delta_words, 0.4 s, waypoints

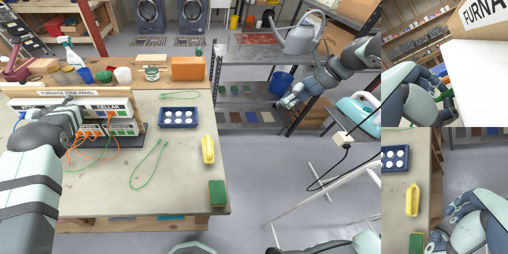R 269 325 374, -76 57 -31, 28 72 64, 20, tips 14 17 91, 14 62 92, 5 37 62, -8 34 55. L -617 479 468, -44 79 42, 90 42 14, 1, tips 13 -29 90, 16 -47 91, 6 -38 52, -8 -37 47. Base. Head -8 49. Camera 676, 0 75 66, 100 0 0

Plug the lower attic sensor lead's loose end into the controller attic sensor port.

R away 1 tipaway 0 open 1t500500500i500500500m500500500r500500501 L right 2 down 2 away 1 tipright 1 close 1t500501500i500500500m500500500r500500500 B500500500
